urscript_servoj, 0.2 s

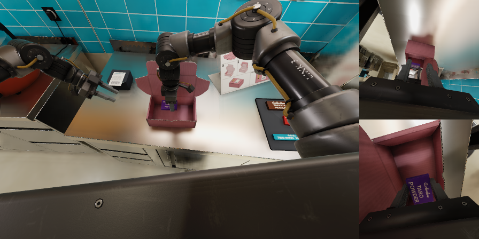R joints 95 -1 -111 84 -70 7 93, 518 -16 118, 0 -1 -100, -99 15 0, 55. L joints 82 48 -89 81 -63 36 31, 553 254 177, -10 -70 -70, 99 -14 0, 39. Torso joints 835. Base. Camera 117 -7 652, 50 -5 -87, -11 -99 0
servoj([1.6560, -0.0127, -1.9371, 1.4585, -1.2211, 0.1264, 1.6228]) # right
rq_move(128) # right
servoj([1.4309, 0.8373, -1.5487, 1.4142, -1.1039, 0.6282, 0.5375]) # left
rq_move(165) # left
set_torso([0.835])
set_base([0.000, 0.000, 0.0000])

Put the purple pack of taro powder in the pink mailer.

servoj([1.6474, -0.0848, -1.9322, 1.3655, -1.2246, 0.1438, 1.6079]) # right
rq_move(151) # right
servoj([1.4312, 0.8354, -1.5465, 1.4192, -1.1036, 0.6236, 0.5441]) # left
